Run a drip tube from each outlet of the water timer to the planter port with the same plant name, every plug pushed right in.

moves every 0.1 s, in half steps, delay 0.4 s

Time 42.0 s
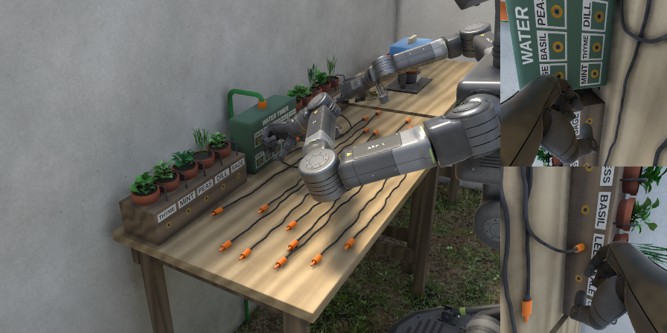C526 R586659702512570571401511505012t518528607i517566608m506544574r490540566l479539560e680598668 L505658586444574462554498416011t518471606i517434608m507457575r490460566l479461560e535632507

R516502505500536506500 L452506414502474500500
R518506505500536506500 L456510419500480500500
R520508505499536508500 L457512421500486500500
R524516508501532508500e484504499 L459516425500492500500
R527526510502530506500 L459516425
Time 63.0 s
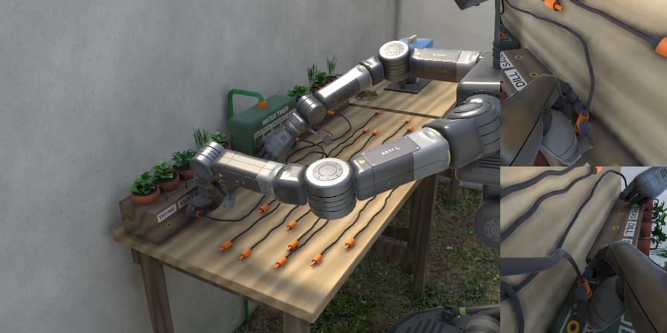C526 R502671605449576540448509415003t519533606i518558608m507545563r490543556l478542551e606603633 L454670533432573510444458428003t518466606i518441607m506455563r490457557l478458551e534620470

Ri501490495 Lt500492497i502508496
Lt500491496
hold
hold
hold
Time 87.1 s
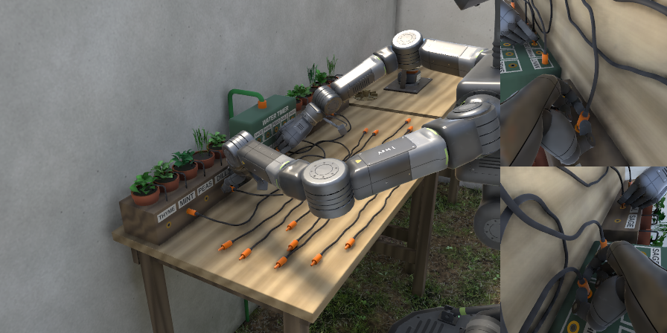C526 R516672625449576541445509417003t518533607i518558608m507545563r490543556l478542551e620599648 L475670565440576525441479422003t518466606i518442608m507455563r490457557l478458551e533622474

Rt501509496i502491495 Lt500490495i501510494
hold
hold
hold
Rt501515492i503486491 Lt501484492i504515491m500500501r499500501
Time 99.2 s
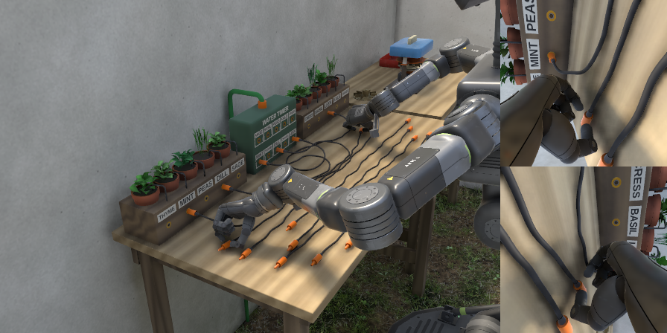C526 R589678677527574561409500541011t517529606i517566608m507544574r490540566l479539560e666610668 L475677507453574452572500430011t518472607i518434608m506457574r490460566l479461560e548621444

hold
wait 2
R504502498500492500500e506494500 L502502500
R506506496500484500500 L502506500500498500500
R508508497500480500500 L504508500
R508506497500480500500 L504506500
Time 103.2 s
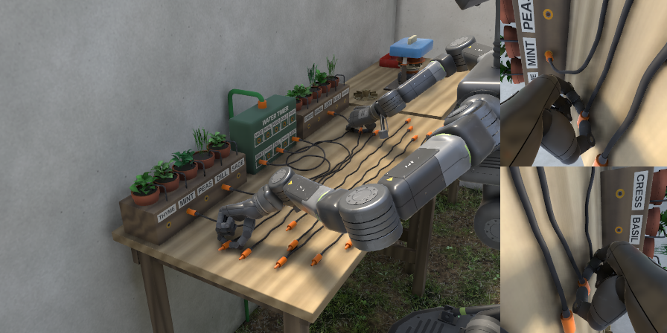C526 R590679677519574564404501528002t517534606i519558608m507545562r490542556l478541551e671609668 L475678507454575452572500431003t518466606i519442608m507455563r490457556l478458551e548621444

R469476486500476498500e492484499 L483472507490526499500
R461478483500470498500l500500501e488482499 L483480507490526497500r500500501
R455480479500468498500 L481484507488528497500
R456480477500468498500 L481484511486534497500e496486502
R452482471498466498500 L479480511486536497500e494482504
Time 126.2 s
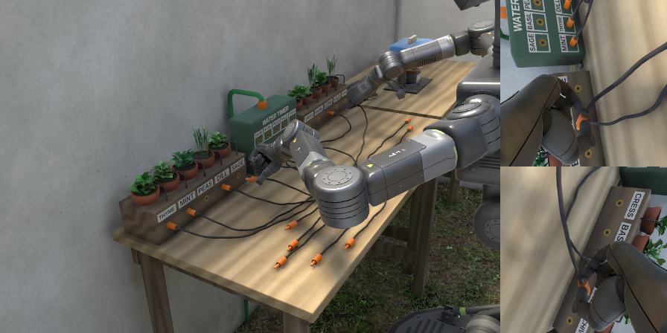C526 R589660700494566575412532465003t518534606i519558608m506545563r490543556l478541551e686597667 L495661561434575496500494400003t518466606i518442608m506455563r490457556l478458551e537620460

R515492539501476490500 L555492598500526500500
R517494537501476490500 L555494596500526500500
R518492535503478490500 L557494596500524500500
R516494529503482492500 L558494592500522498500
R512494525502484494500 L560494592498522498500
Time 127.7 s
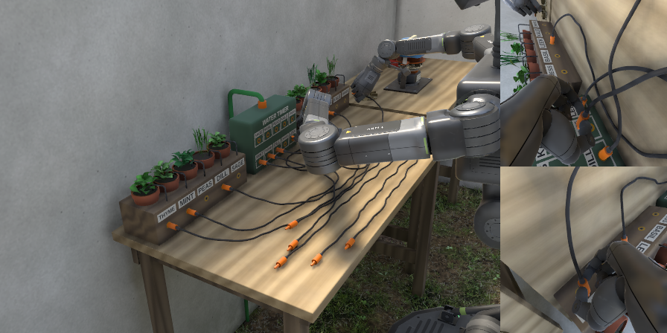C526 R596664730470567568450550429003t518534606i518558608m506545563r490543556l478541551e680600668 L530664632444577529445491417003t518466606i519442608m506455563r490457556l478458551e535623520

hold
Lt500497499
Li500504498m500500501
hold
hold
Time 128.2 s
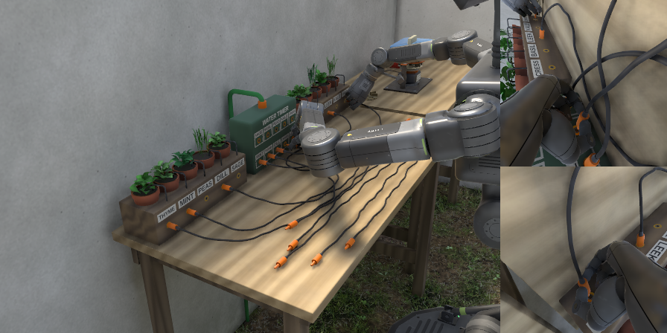C526 R593671733469567567451550428003t518534606i518558608m506545563r490543556l478541551e671604668 L526672635444577530445491417003t518466606i519441607m506455563r490457556l478458551e538627524

R498496496 L498498496
hold
hold
hold
R498494498498494498500 L496496500500504500500
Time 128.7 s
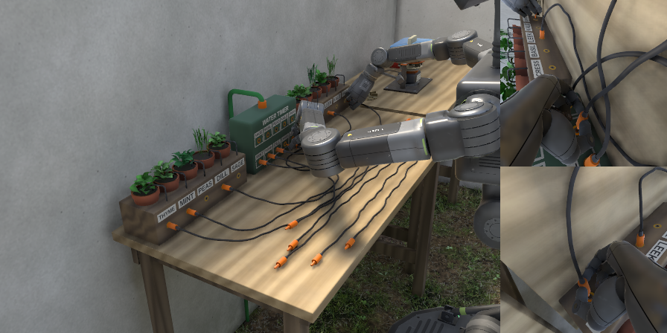C526 R592671733469567567451550428003t518534606i518558608m506545563r490543556l478541551e671604668 L526672635444577530445491417003t517466606i518441607m506455564r490457556l478458551e538627524

R496494500498490496500 L494494504500506498500
R494494502498492496500 L492494503
R494494504 L492496503
R492494503 L492496501
R492496503 L492496501
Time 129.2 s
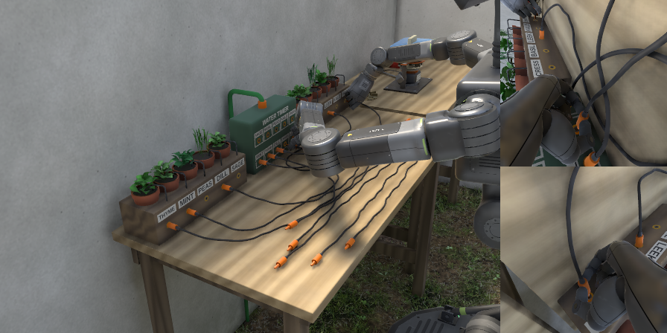C526 R592671733468568566454550427003t518534606i518558608m506545563r490543556l478541551e670604668 L525672635444577530443491418003t517466606i518441607m506455564r490457556l478458551e538626524

Rt499503499m500500501r500500501
Rt499504499i501494497 Lt500496498i501505498
Rt499505498i501493496 L496498500t500494497i501506497m500500499
Rt500506498m500500499r500501499 Li501507497
Rt500507497i502492495 Lt500493497i501508496
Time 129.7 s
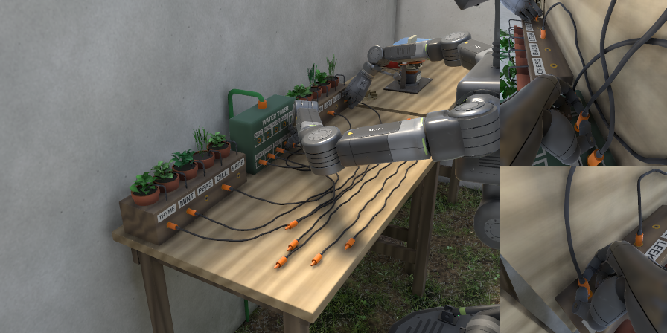C526 R590670734468569565456550425003t518534606i518558608m506545563r490543556l478541551e665605668 L524671636445578531442492419003t518466606i518441607m506455564r490457556l478458551e538626526

Rt500508497i502491495 Lt500492497i502509496
Rt500514493i503486491m500500501r500500501 Lt501486493i503514492m500500501r500500501
Rt501522487i504480485 Lt502479487i505520486
Rt502523486i505479484 Lt502478487
R496496498i505478484m500500499r500500499 L494498498t502477486i505521486m500500499r499500499
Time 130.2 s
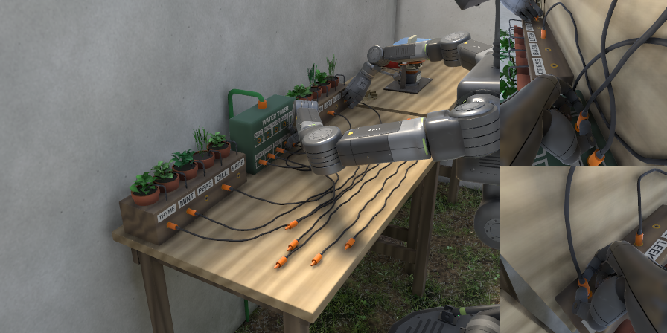C526 R590670734468569565456550425003t518533606i519558608m506545563r490543556l478541551e665605668 L524671636445578531442492419003t518466606i518441607m506455563r490457556l478458551e538626526

R494496500500498500500 L492498499500502502500
R490496501502496502500 L488498501502502504500
R488496503502494504500 L484498503504504506500
R488494503502494504500 L480498505506504506500
R488494503502494502500 L476500502504502506500
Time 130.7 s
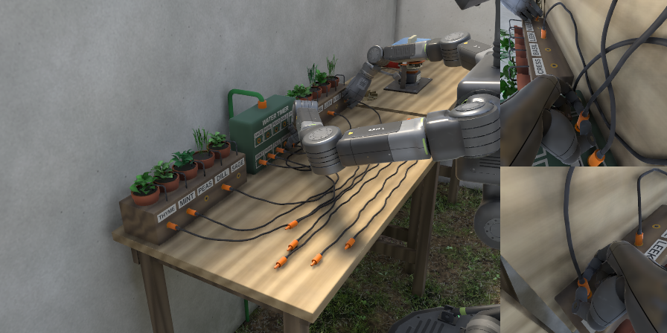C526 R590670734468569565456550425003t518533607i518558608m506545563r490543557l478541551e665605668 L524671637445578531442492419003t519466606i518442607m506455563r490457556l478458551e538626526

L484498501
hold
R496496500t499524484 L488498497
R498496498
L490498497
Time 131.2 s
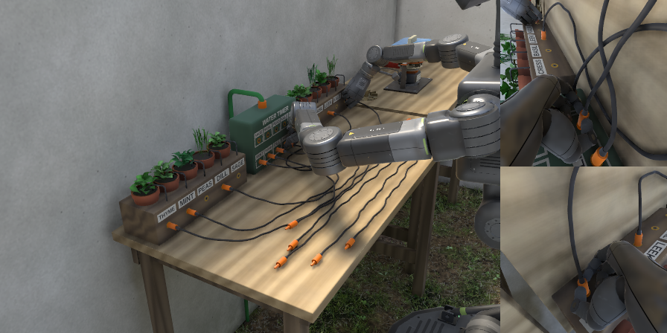C526 R588670735463568564459550424003t520534607i518557608m506545563r490543556l478541551e663607667 L522671638443575535440491421002t521465606i518442608m506455563r489457556l478458551e539626526

hold
hold
Rt499518489i504483489 Lt499483489i504517489
Rt499507497i501494497 Lt499494497i501507497
Rt500499500i500501500 Lt500501500i500500501
Rt500498500 Lt500502500i500499500
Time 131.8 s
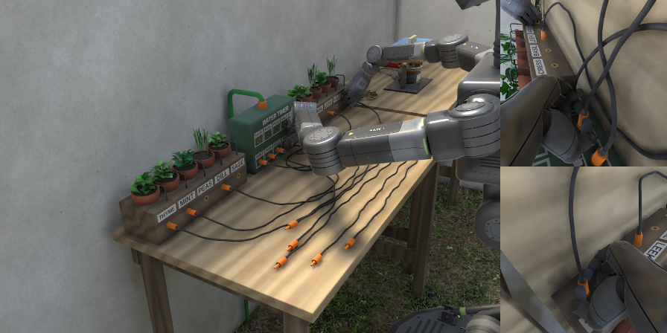C526 R588670735463567564459550424002t520534607i518557608m506545563r490543556l478541551e663607668 L522671638443574535440491421002t521465606i518442608m506455563r489457556l478458551e539626526

Rt500498500i500502500 Lt500502500i500498500
Rt500497500i500502500 Lt500503501i500498500
Rt500496500i500504500 Lt500504501i499497500
L494500496t500502500
Rt498500500i499503500m500499505r500500503l501498502
Rm500498507r500500504l500498505
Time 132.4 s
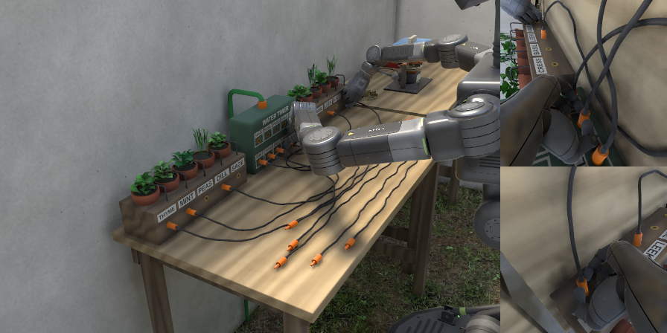C526 R588670735463567564459550424005t521531607i518559608m506545563r490543556l478541551e663607668 L522671638443574535440491421005t521467606i518440608m506455563r489457556l478458551e538626526

R502496496t498502499m500498507r500499504l500498505 L496500496
R506496494m500500506r500496504l500500503 L503500492
R511498491502502502500m500501504r500497504l501500502 L509502489
R513498489t499500500m500501503r500499504 L515502487500496498500
R517498487500502502500r500501503l500500502 L517500487
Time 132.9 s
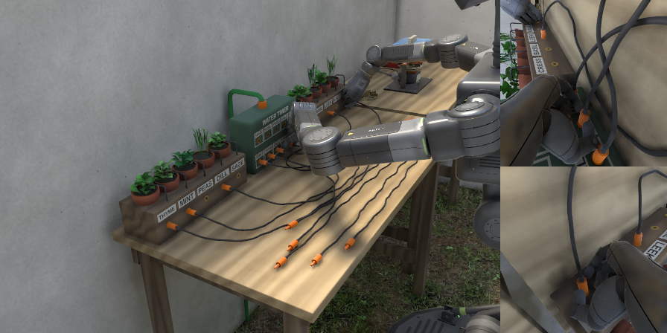C526 R588670735463567564459550424009t519529607i518564608m506543568r490543560l478539554e663607668 L521671638442574535440491421009t521470607i518437608m506455563r489457556l478458551e538626526

R515498487500502502500r500500502l500500502 L519500489500496500500
R515500489r500500501 L517500489t498500500i500499500m500501505r500500503l501502502e498496496
R509498493502502500500 L513500493m500502507r500501504l501503503
Lt497500500m500502507r501502507l501502506
Lm500500506r500501504
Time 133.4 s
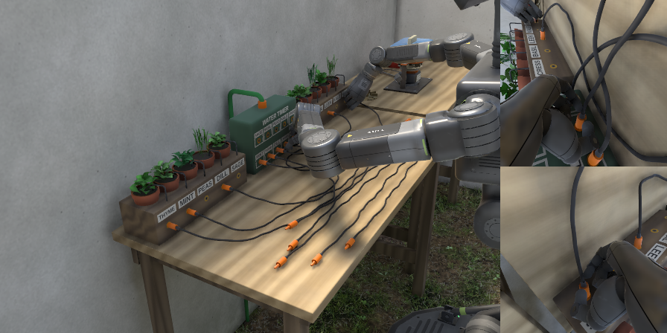C526 R591671733463567565457550424009t518530606i518564608m506544574r490540565l479539558e668606668 L524671636442574534441491419009t521470606i518437608m506455563r489457556l478458551e538627524

Lm500500504r500499503
Lm500499503r500500502l500500502
Rt500505500i501495500 L500496496t500495500i501505500r500501503l500500502
R502492500 L498494496
Ri501495500 L498492496i501505500
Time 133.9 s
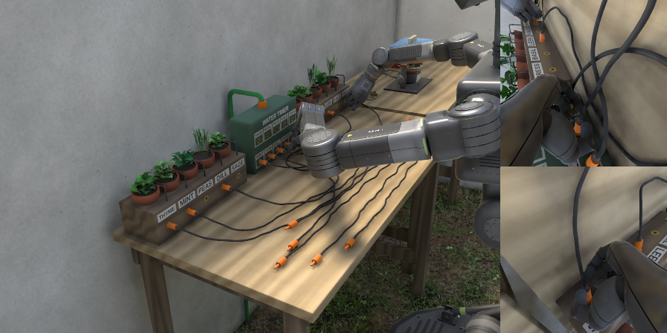C526 R592671732464566566456550425009t518530606i518564608m506544574r490540566l479539559e671605668 L526672635442574533442491419008t518470606i518436608m506457572r490459563l479461557e538627523

Rt500502500i500495500 L498494496i500505500
Ri500495500 Li500505500
Rt500502500i500495500 Lt499499500i500505500
R500496498t500502500i500501500 L500498498t500498500i500501500
R500498500t500499499i500499499 L500500498t500500499i500502498
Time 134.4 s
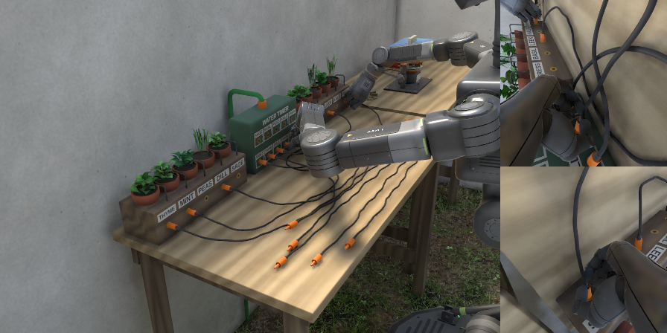C526 R592670733464566566456550425001t518535607i519559608m506544574r490540566l479539559e671605668 L526671635442574533442491419001t518465607i519441608m506456574r490460566l478461559e537626523

R496498500t500503497i501495497m500500499r500500499 L496500500t501495497i502507496m500500498r500500498l501500499
R492500501t501507496i502490495m500500497r500500497l500500498 L492502503t501491495i502511494m500500497r500500497l501500497
R488498503t501510495i502489494l501500497 L488500503t501490495i502511494m500500497
R484496505m500500497r500500497 L484500505m500500497r500500497l501500497
R477496506m500500497r500500497l501501498 L475498508m500500497r500500497
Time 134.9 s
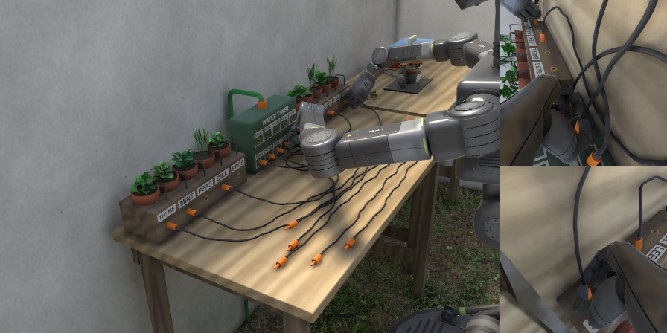C526 R592671733464566566456550425000t518536606i519555608m506544574r490540566l479539559e670606668 L525671635442574533442491419000t518464606i519445608m507456573r490460565l479461559e537626523

R472496506m500500497r500500497l501501498 L469496510m500500497l500499498
R470496506m500500497r500500497l500500498 L467496510m500500497r500500497l500500498
R470496506i499491496m500500497r500500497l500500498 L465496510
L465498508m500500497r500499497l500499498
Rm500500497r500501498l500501498
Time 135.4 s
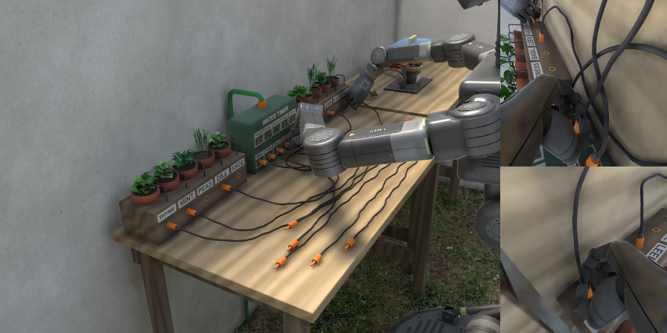C526 R591671734464566566456550426000t520537604i522553606m506544569r490540561l479540555e667607668 L525672636443575534441491420000t519463604i519446607m507456568r490460561l479461555e538627525

Lm500500497
Lm500499498r500499499l500499499
Rm500501498r499501499l500501499
R476490504m500501499
R482490501t499505499i501496498m500500502r500500501l500500501 L480496501t499495499i500505498m500501502r500500501l500500501
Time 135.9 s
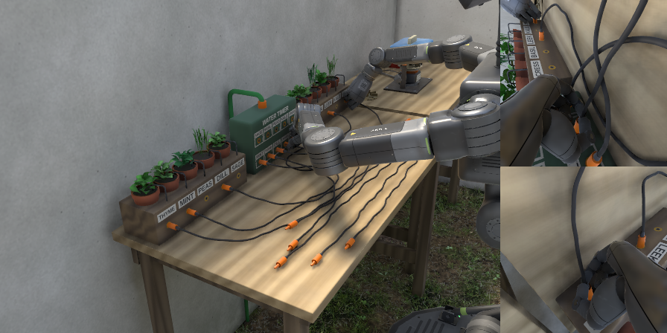C526 R590672734464567565457550425000t519537604i519553606m507544565r491540558l479540552e665607668 L524672637443575534441491420000t519463604i519446606m507456564r490459557l479460552e539627525

R490492497t498497503i499505501m500498507r500500504l501497503 L488496499t498503502i499495500m500501506r500503503l501502503
R498494496t498492503i498511501m500500508r500499508l501497506e514492501 L496496498t498508502i498489501m500502507r500501506l500502505
R505498492t497490504i498512502m500501507l500499506e516492501 L504496496t498509504i498489502m500500508r500501505
R504498494t496491503i498509501m500500502e506496502 L506496496t499507502i498489503r500500504l500500502
R504494494t496494500i499503500m500500503r500500502l500500502 L508494497t500502500i499495501m499499504l501500502
R511478493t500500499 L511482493t500501499i500499500r500500502
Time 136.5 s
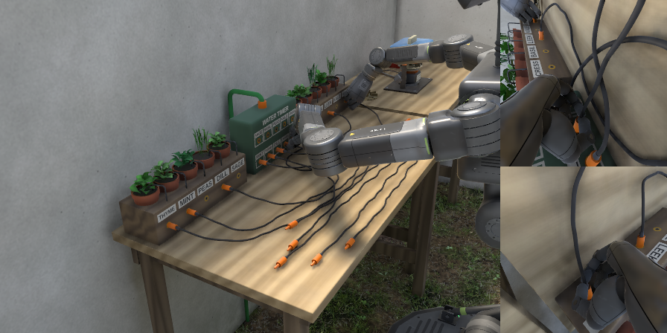C526 R590671734464566566456550425001t520535605i519558607m507543569r490541561l479539555e667606668 L524672636442574533442491419001t518466605i519442605m507457568r490460560l478461554e538627524

R517464489i500499500 L515466489i500502500m500500501r500500502l500500502
R521454483500502502500 L519454483l500500502
R522454479500506502500 L518454477500496500500
R526458478500516504500 L513458463502486500500
R528468476497526508500 L508466446502476500500
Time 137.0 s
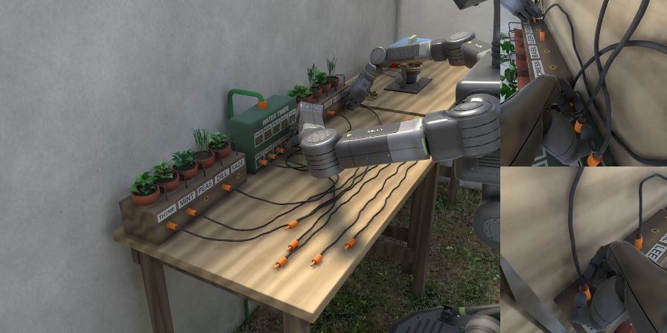C526 R591670733464566566456550425013t517527607i517566608m507544574r490540566l478539559e669605668 L525671636442574533442491419012t517472606i517433608m506456574r490460565l479461558e538626524

R528480474497534512500 L501478432502468500500
R526488472499536514500e551486494 L495488427502464500500
R522492473499536514500 L493494427502462500500
R522494473497536514500 L491496425502462500500
R522496473497536514500 L491494425504462500500e495506462
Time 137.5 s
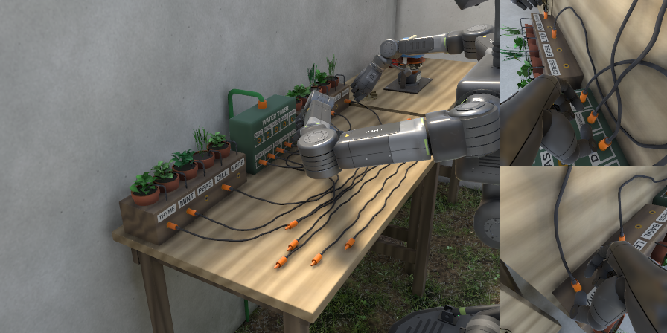C526 R598661728470565569445547431012t517528607i517566608m507544574r490540566l479539559e682600668 L528661627438574527452492413012t517472606i517434608m506456574r490460566l479461560e535624517

R524496476497538514500 L491496425502462500500
R522494475499538514500 L491494425502462500500
R522496475497538512500 L493496427502462500500
R522494475497536512500 L491496427502462500500
R522494477499538514500 L491496425502462500500
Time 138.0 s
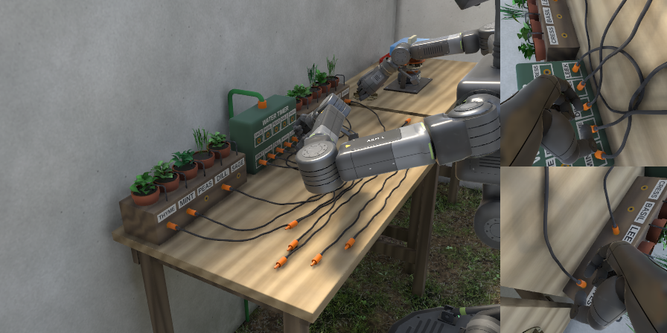C526 R605659722487564576419537454012t517528607i517566608m507544574r490540566l479539559e696598665 L526660606432573506485494401012t517472606i517434608m506456574r490460566l479461560e533627504

R522494477499538514500 L489494425502462500500
R522494475499536514500 L491494425502462500500
R524496476497536514500 L489494425502460500500
R524496478497538514500 L491496425502462500500e500500478
R524496478499538514500 L489496423502462500500e500498476
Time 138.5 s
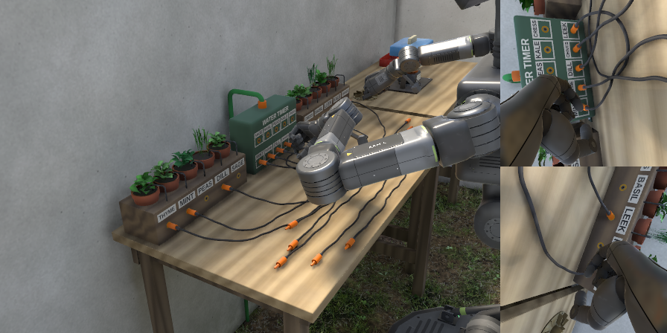C526 R610659717502564577406528479012t517528607i517566608m507544574r490540566l479539559e702600663 L524659589433573488514497401012t517472606i517434608m506456574r490460566l479461560e533629498

R524498476499538512500 L488498421500462500500e502500470
R526498474499538512500 L488502413500462500500e505504460
R526498474499536514500 L488506409502466500500e506502450
R530502472499536514500 L486512409502472500500
R532504470497536514500 L486516411500478502500
